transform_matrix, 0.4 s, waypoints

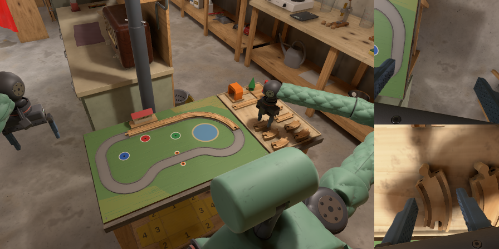R 633 -509 44, 0 0 -100, -98 -20 0, 54. L 618 483 363, 0 0 -100, -1 100 0, 110. Base. Camera -121 265 965, 67 -29 -68, -41 -91 -2
right matrix: 0.201 -0.980 0.000 0.633 -0.980 -0.201 0.001 -0.509 -0.001 0.000 -1.000 0.044; gripper: 0.054
left matrix: -1.000 -0.009 -0.001 0.618 -0.009 1.000 -0.001 0.483 0.001 -0.001 -1.000 0.363; gripper: 0.110
base: 0.000 0.000 0.000

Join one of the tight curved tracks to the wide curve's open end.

right matrix: 0.201 -0.980 0.000 0.633 -0.980 -0.201 0.002 -0.510 -0.002 0.000 -1.000 0.033; gripper: 0.025
